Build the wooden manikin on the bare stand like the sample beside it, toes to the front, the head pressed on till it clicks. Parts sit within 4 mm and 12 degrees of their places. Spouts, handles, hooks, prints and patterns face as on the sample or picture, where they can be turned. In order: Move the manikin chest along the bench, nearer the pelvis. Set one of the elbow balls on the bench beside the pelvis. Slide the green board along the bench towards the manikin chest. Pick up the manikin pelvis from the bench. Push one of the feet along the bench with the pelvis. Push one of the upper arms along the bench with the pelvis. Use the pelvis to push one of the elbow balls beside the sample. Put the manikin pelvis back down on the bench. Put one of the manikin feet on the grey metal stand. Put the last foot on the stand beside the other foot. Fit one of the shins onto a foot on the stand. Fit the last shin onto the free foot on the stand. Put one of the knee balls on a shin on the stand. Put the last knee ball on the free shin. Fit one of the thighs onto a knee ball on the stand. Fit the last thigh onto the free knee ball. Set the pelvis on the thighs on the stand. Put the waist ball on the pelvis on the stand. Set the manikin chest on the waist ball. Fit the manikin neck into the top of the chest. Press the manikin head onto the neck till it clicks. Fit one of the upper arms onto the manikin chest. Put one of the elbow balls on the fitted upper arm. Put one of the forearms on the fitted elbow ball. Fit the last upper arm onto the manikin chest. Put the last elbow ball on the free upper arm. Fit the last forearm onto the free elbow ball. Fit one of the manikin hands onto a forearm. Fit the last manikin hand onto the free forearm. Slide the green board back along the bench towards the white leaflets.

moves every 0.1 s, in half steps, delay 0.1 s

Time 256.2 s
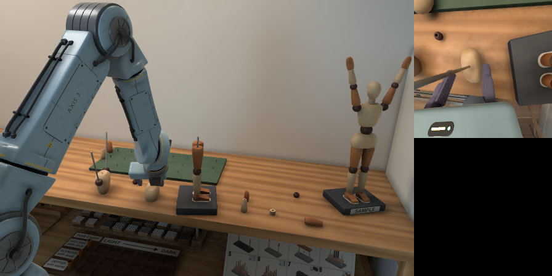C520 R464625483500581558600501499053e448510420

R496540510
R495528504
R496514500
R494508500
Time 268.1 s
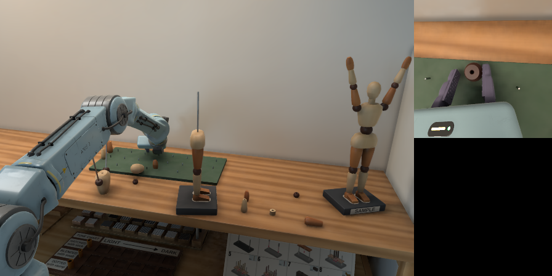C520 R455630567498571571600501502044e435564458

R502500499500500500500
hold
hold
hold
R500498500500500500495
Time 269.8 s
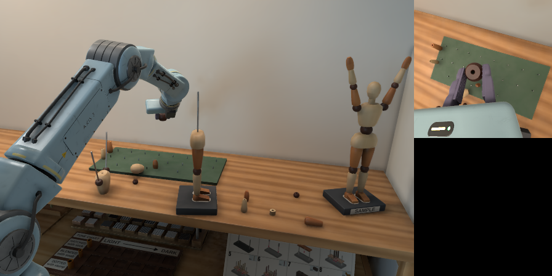C520 R464587545479570568595500530029e449529438

R533422428500470500500
R534422425500470500500
R535424423498470501500
R536428425498470501500
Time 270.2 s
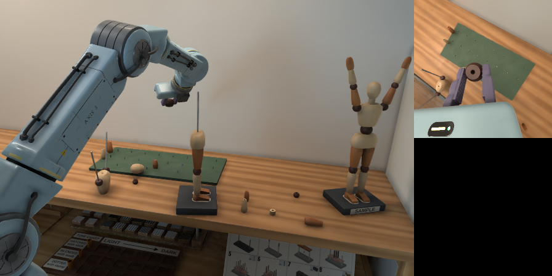C520 R471570529465570562587499550029e456519426

R537428422500470500500
R536430420500470500500
R538432419498470501500
R542434418499470503500
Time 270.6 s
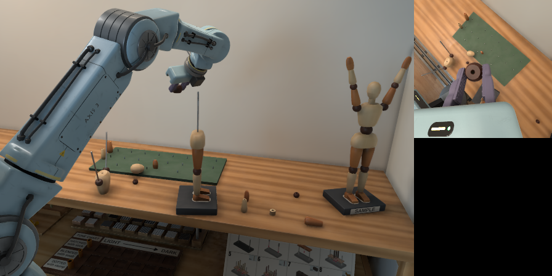C520 R479554511453571553574499568029e462514416

R543436415501470502500
R543438411500470500500
R545446410498474501500
R545458410498480501500
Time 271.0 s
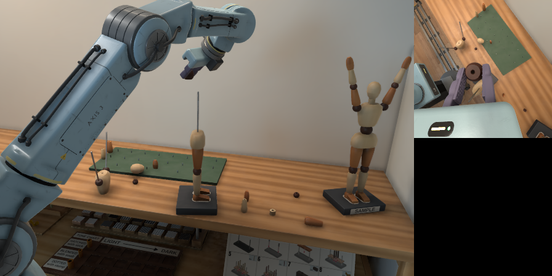C520 R488541493442571541557499582029e468513408

R540480419500486500500
R534500430500490500500
R525526455e517498469
R516542476
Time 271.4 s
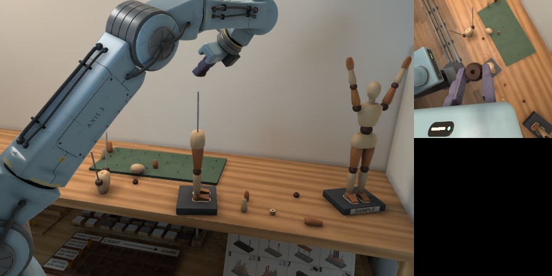C520 R495538477439571536550499587029e472511400

R507538491
R501528497500498500500
R501518497
R502512499
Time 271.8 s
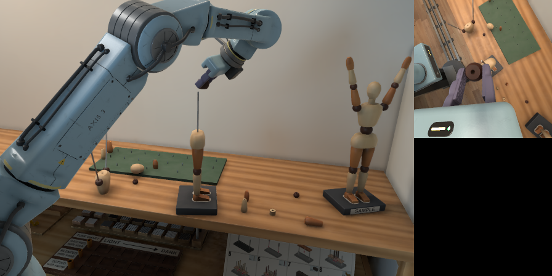C520 R497545475438571535549499587029e474511397

R500506500
hold
hold
hold
R493498514504500500500
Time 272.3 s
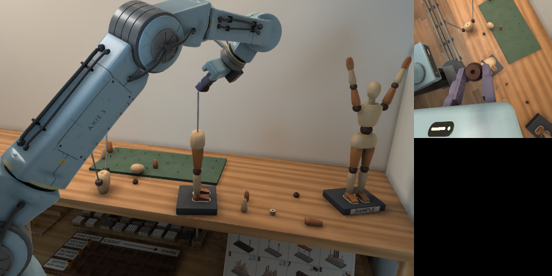C520 R497546475438571535549499587029e474511397

R485498526509500501500
R482500525509500501500
R487500516506500500500
R495500509504500500500
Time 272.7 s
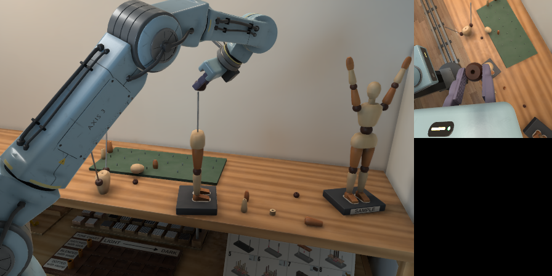C520 R494546478438569538549496587029e473511398

R498504505
R501508502
R500508500
R500510500
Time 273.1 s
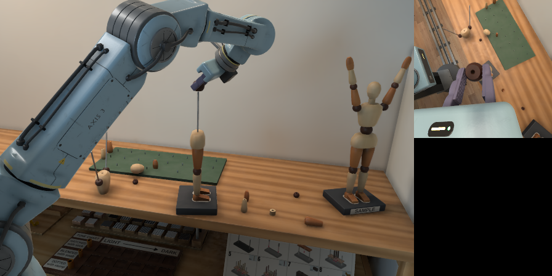C520 R493547480438568539549494587029e473511398

R500512500
hold
hold
hold
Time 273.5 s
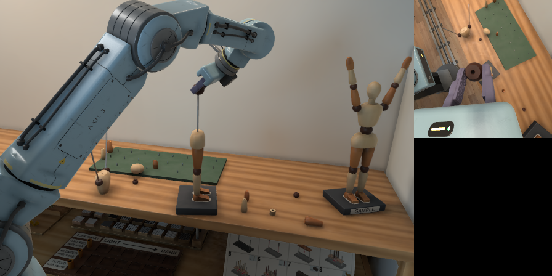C520 R493549480438568539549494587029e473511398

R500512500
R500526500
R500546500
R500562500
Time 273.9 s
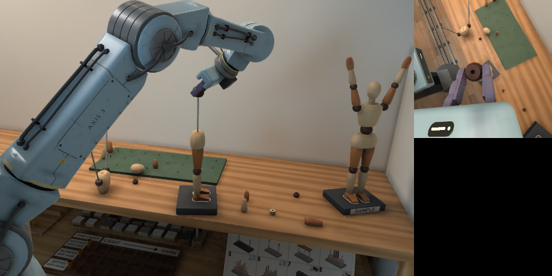C520 R493552480438568539549494587029e473511398

R500576500
R500576500
R500564500
R500548500
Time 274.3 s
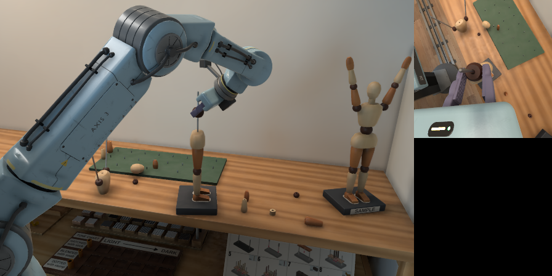C520 R493567480438568539549494587029e475514399

R500532500
R499522498
R502514499
R502508499
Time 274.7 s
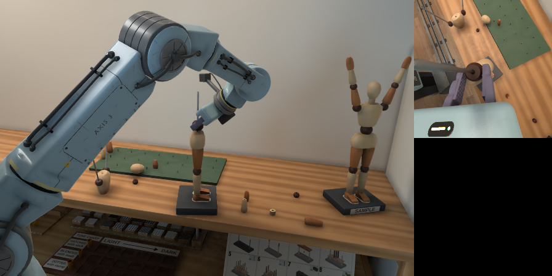C520 R493575480438568539549494587029e477515400

hold
hold
hold
R500500500500500500525
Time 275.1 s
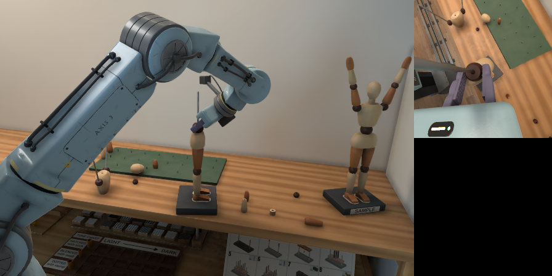C520 R494576480438568539549494587029e477516400

hold
hold
hold
hold
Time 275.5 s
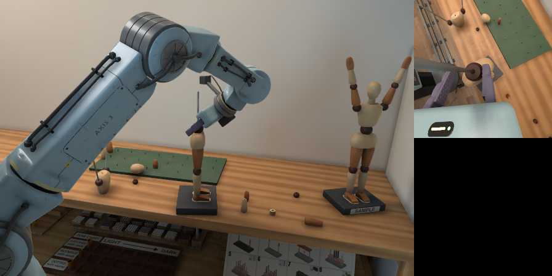C520 R494576480438568539549494587054e477516400

hold
R501492502
R502476504
R500452504
R497426503499496498500
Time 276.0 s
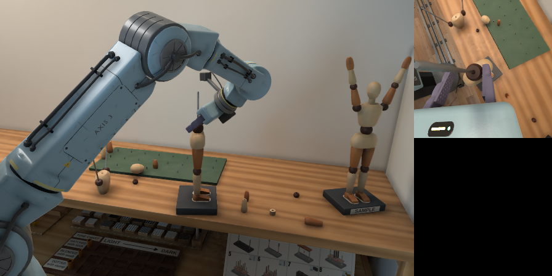C520 R494572480438568539549494587054e477515400

R486412503498488494500
R469410504496476491500
R448428506495466489500
R432454509494460485500
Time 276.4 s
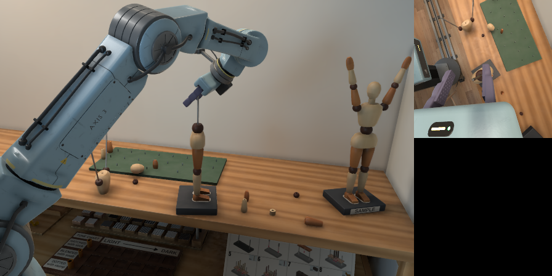C520 R489554481437572530537494593054e473513401

R419486508495452483500
R408510508495444478500e469496530
R410530507497440477500e467496529
R412540508499438477500e461494531
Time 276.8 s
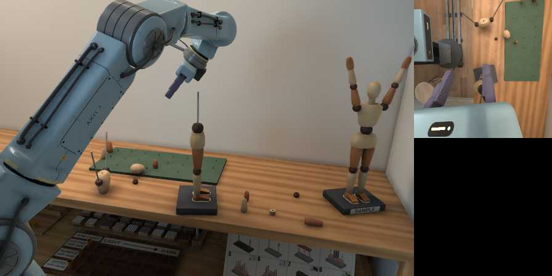C520 R471552482442581504499494600054e466511407

R415548509503440475500e459492528
R417554508505440476500
R421558507508438477500
R426560509511440478500
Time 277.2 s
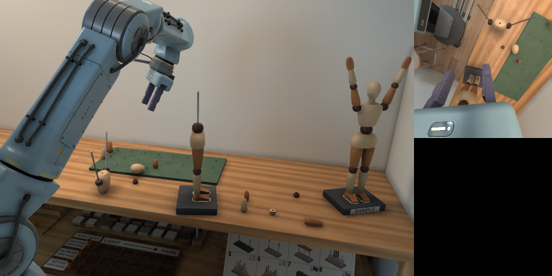C520 R453563484461591484454496589054e458510413

R426562509513440479500
R427564511516440481500
R427568513519438483500
R432568513520440485500
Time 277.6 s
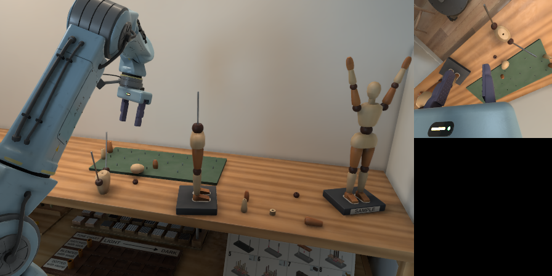C520 R437577486484597481419498558054e449508417

R432572513521440487500e482506518
R432576513522442491500
R436580513519448494500
R435588511516458496500
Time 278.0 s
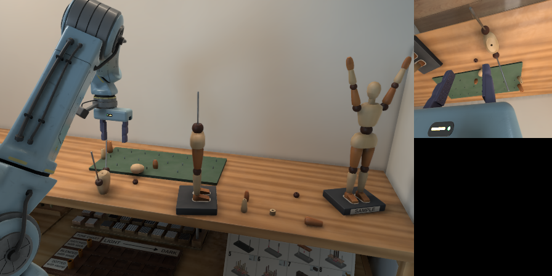C520 R423593489498600493401499517054e445510421

R447586509512472497500
R467572505508486499500
R484554502504494500500
R494540500
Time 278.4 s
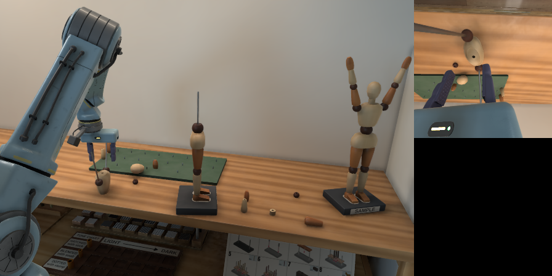C520 R413610491500600500400500498054e441515429

R500524500
R500516500
R500508500
hold
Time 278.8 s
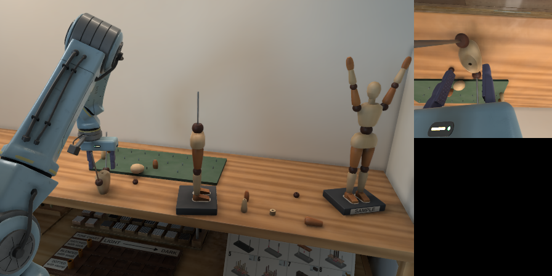C520 R412616491500600500400500498054e441518431

hold
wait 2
R500512500e508510508
R498526501
R501538502
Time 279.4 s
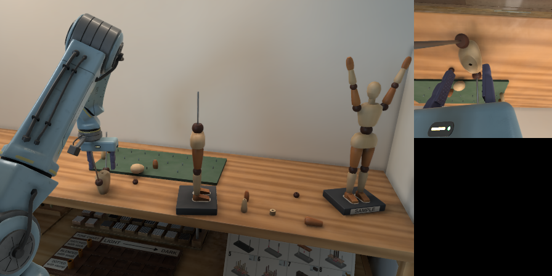C520 R412616491500600500400500498054e442518432

R502542499
R502536499
R504526500
R505514502
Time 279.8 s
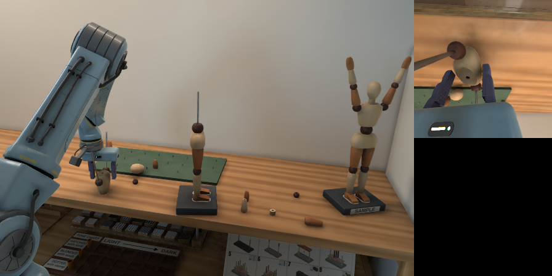C520 R413625491500600500400500498054e442523436

R504506500
R502502499
hold
hold
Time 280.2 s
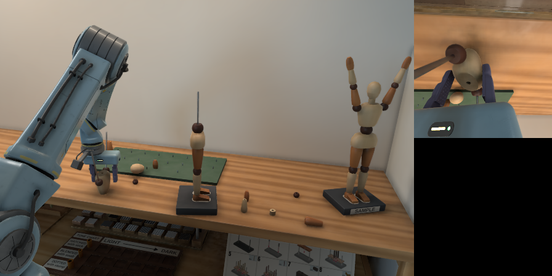C520 R413627491500600500400500498054e443524436

R500500500500500500484
hold
hold
hold
R500500500500500500493
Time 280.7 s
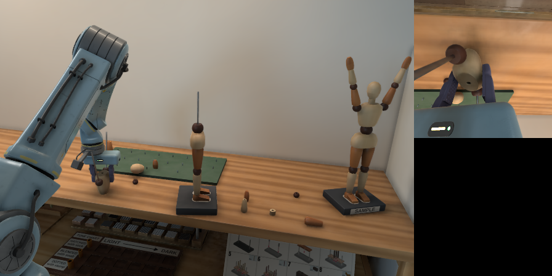C520 R414627491500600500400500498043e443524436

hold
R500492500
R500478500
R504456500
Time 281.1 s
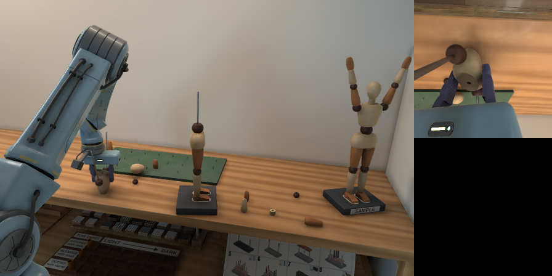C520 R414626491500600500400500498043e443523436

R513432499
R523416497
R534404494
R544402492e519460447
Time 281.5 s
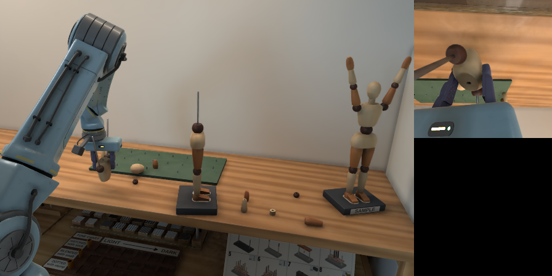C520 R416613491500600500400500498042e443516430

R553402493
R558406493
R560408493
R563410491
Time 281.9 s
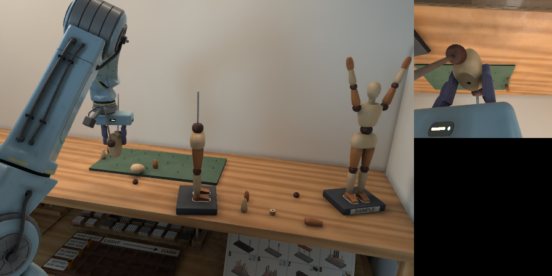C520 R427592489500600500400500498042e447508418

R565410490
R567412490
R570414491
R572416490500502500500e512492476
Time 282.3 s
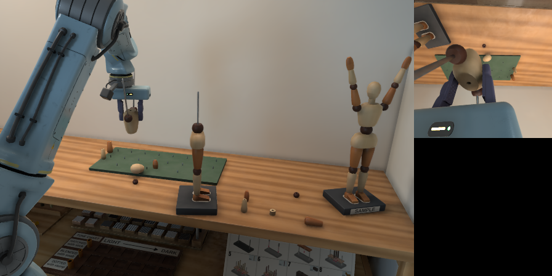C520 R441573487500600500400500498042e448502409

R570420491e514496481
R572420490e513500488
R576420490e511502495
R578422490e513506501
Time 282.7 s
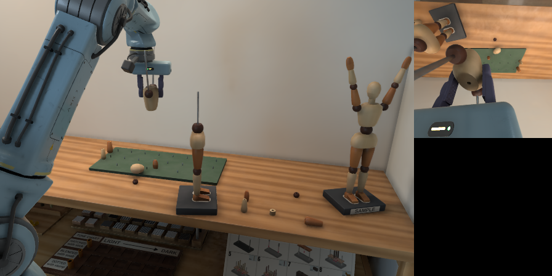C520 R456555485500600500400500498042e450501404

R578424490e516510508
R580430489
R584436489
R578454490
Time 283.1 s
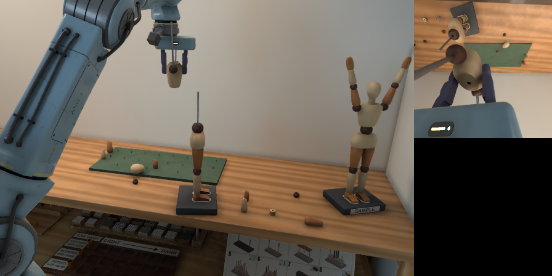C520 R473538482500600500400500499042e454503406

R568476491
R552502494499502498500
R531526496
R516534498
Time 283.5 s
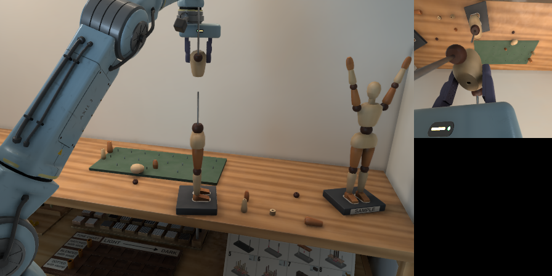C520 R488532481500600500400500499042e458508410

R506530498
R500520500
R498512501
R500506500
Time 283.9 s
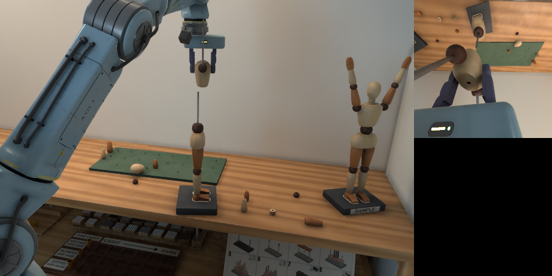C520 R490538480500600500400500499042e460508408

hold
hold
R500500500
hold
hold
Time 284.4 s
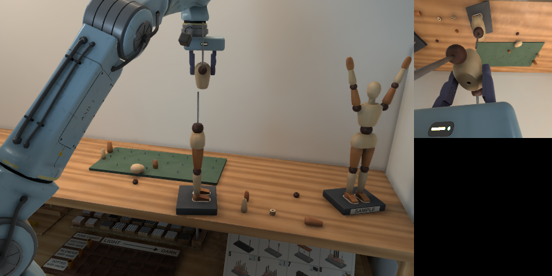C520 R490540480500600500400500500042e460508407

hold
R494498490
R487498479
R486498477503500501500
R490502487
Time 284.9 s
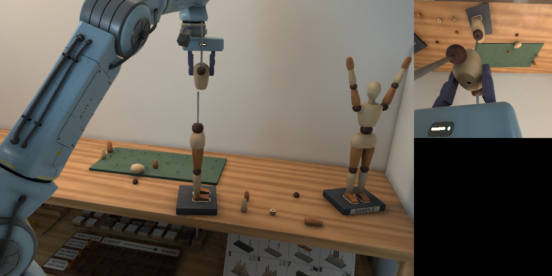C520 R489540478500600500400500500042e459506405

R494504492
R496504495
R499506498
R502508499
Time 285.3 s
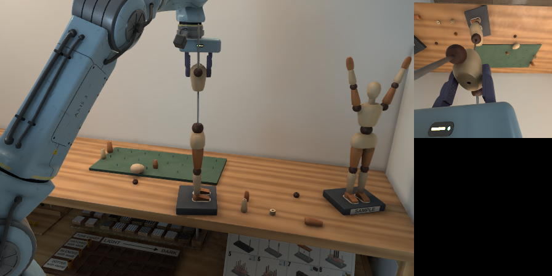C520 R487540476500600501400500499042e458503401

R500510500e507502497
R500510500
hold
hold
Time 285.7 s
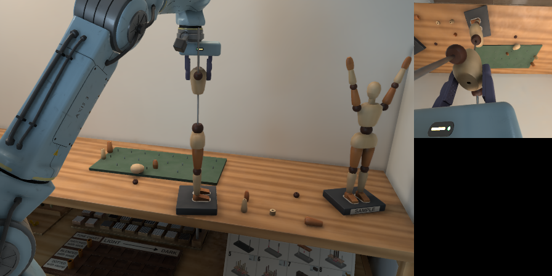C520 R487543476500600501400500499042e459504400

hold
hold
R500512500
R500528500
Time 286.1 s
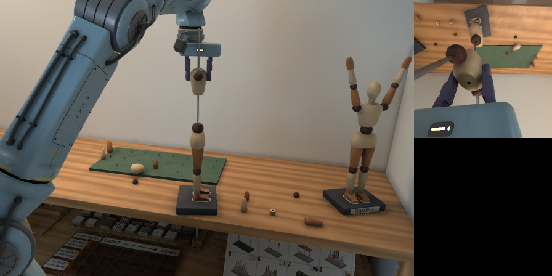C520 R487543476500600501400500499042e460504400

R502552499
R502568499
R500568500
R499556498
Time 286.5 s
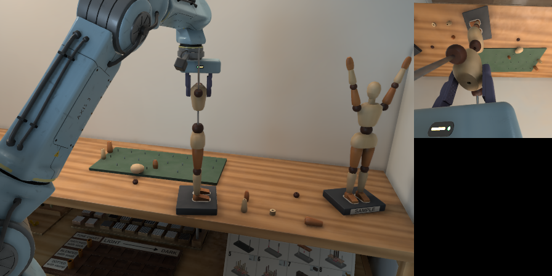C520 R488555476500600501400500499042e461504399

R499540498
R502526499
R500514500
R500508500
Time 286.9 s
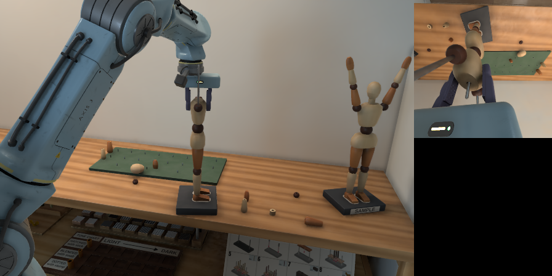C520 R488563476500600501400500499042e463505399

hold
R500500500
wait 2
R500500500500500500510
hold
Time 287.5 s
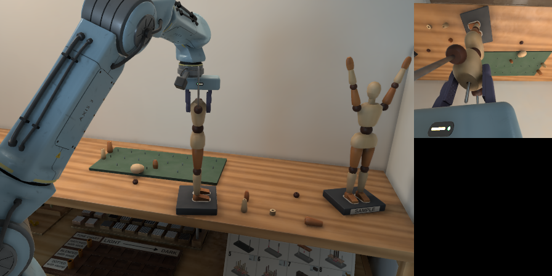C520 R488564476500600501400500499042e463505399

hold
hold
R498498501
R496496500
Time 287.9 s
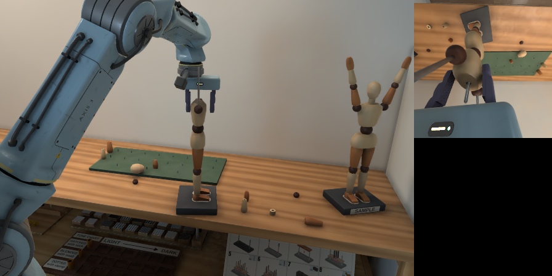C520 R488564476500600501400500499053e463505399

R496490500
R497480499
R504460498e499498498
R510438498e498498501
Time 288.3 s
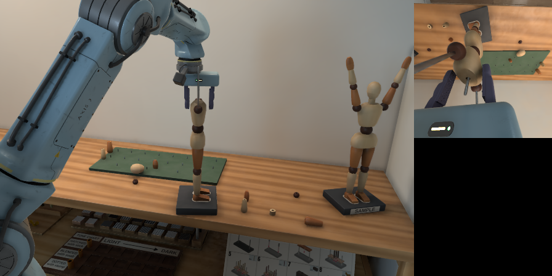C520 R487561476500600501400500499053e462504399

R524428495497498499500e499502509
R540432492494496500500
R560456488492496501500
R576482484491496499500
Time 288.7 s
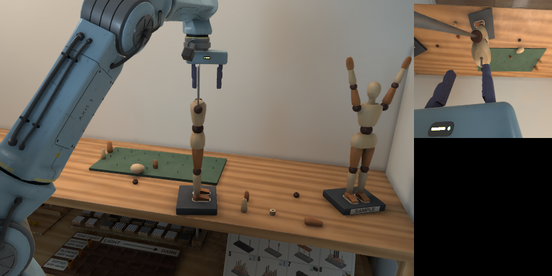C520 R494546474500600498400500498053e462505400

R581514482488494498500
R586542482485492500500
R586566482483490501500
R576580484484490498500
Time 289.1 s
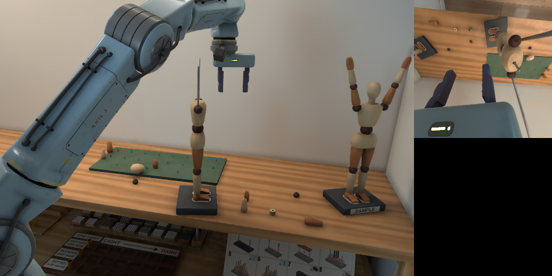C520 R512551471500599489400500493053e469513407

R565586484484490498500
R561592486484490498500
R556598488484490498500e538552514
R549598486483490496500
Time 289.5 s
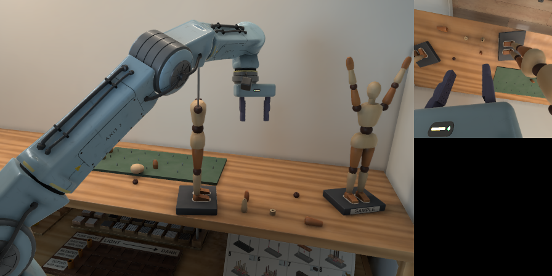C520 R526570468503597477401499485053e478524412

R546598490485490495500
R544600491485490495500
R541604490485490495500
R537606491485490495500
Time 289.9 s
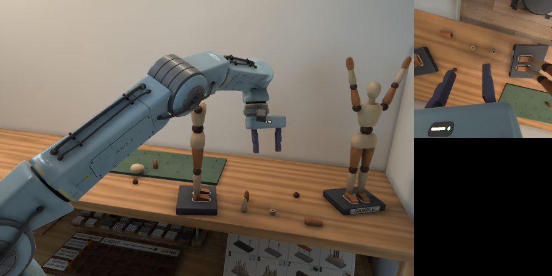C520 R536592465507594466402500478053e484535416

R532602493488492496500
R528602495490494498500e523566514
R520590496493496499500e521560509
R512570497
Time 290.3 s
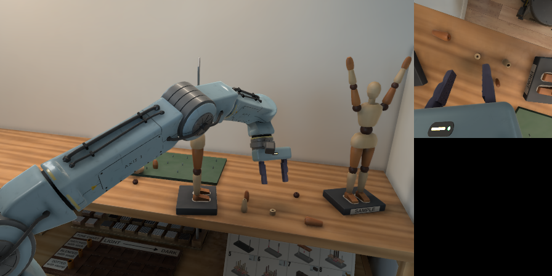C520 R543614464511590459404499473053e489549421

R506548498
R504532498
R500520500
R499512503
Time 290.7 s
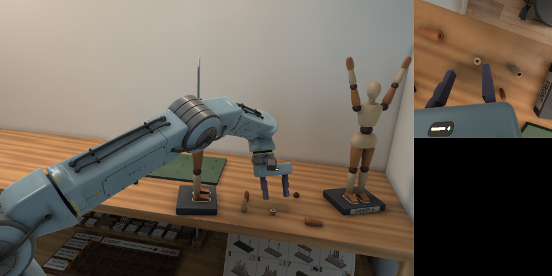C520 R544624463511590458404499472053e492557422

R500506500
hold
hold
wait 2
R502508495500498500475
